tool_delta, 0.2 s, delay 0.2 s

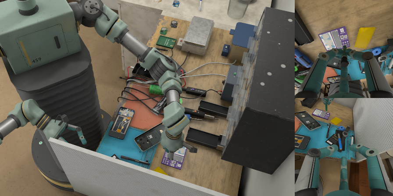R -250 1118 552, 78 50 -38, -51 15 -85, 36, tips 0 -26 146, 23 13 147, -22 12 146. L 110 1160 558, 0 100 0, -9 0 -100, 7, tips 0 14 146, 10 -5 147, -8 -3 146. Base. Camera 1259, 1 82 58, 100 -1 0

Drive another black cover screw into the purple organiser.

R500500500500500500501t500501500i499500499m500500500 L508475506500500500511t500472482i479519482m519518484 B500500500
